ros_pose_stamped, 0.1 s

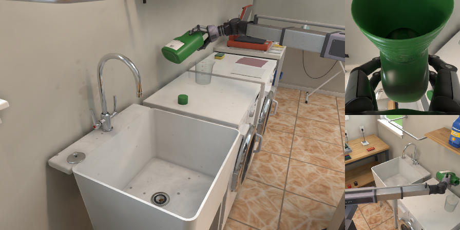R 516 -909 1152, 87 -38 -31, -39 -14 -91, 72, tips 18 -40 147, 18 49 147, -18 52 146, -18 -44 147. Camera 1083 472 1462, -27 -83 -48, -95 30 1
pose: {position: {x: 0.5158, y: -0.9090, z: 1.1525}, orientation: {x: -0.537, y: 0.607, z: -0.532, w: 0.244}}
gripper: {position: 0.0722}
thumb: {thumb_x: 0.0180, thumb_y: -0.0397, thumb_z: 0.1466}
index: {index_x: 0.0184, index_y: 0.0485, index_z: 0.1468}
middle: {middle_x: -0.0184, middle_y: 0.0522, middle_z: 0.1464}
ring: {ring_x: -0.0184, ring_y: -0.0436, ring_z: 0.1471}

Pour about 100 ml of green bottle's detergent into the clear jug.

pose: {position: {x: 0.5121, y: -0.9107, z: 1.1666}, orientation: {x: -0.521, y: 0.597, z: -0.545, w: 0.274}}
gripper: {position: 0.0574}
thumb: {thumb_x: 0.0183, thumb_y: -0.0125, thumb_z: 0.1397}
index: {index_x: 0.0184, index_y: -0.0003, index_z: 0.1340}
middle: {middle_x: -0.0184, middle_y: 0.0017, middle_z: 0.1358}
ring: {ring_x: -0.0184, ring_y: 0.0034, ring_z: 0.1327}
